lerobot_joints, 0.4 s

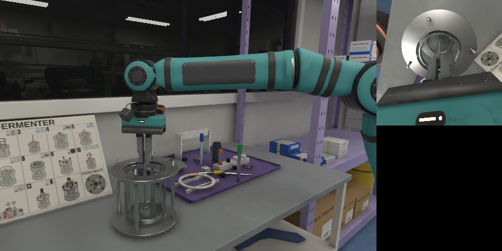R joints -42 16 77 0 87 87, 626 509 989, 0 0 -100, 71 70 0, 7. Base. Camera 18 842 1212, 77 -61 -19, -62 -78 2
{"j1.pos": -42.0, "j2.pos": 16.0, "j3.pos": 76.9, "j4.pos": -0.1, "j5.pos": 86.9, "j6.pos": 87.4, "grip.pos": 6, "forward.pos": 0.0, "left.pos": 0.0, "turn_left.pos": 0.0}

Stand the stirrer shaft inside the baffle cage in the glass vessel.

{"j1.pos": -42.0, "j2.pos": 15.9, "j3.pos": 77.4, "j4.pos": -0.1, "j5.pos": 86.5, "j6.pos": 87.4, "grip.pos": 0, "forward.pos": 0.0, "left.pos": -0.1, "turn_left.pos": 0.0}
